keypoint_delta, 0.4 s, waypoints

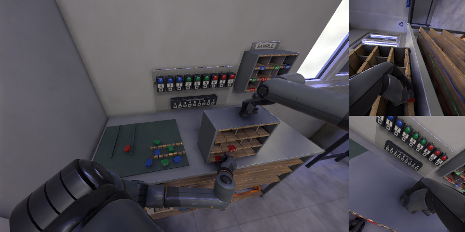R 356 365 451, -3 99 -16, -5 16 99, 0, tips 37 66 98, 25 46 63, 6 40 65, -13 37 59. L 270 610 366, -14 65 75, -90 24 -37, 0, tips 19 -35 124, 24 -53 123, 6 -44 74, -13 -40 66. Base. Head 37 38. Camera 644, 0 61 79, 100 0 0

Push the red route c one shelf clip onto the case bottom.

R501529506503497488503499488t500478518i500500499m500500500r500500501 L499505514496498501496498501t499488496i500507498m500500495r500500495 B500500501
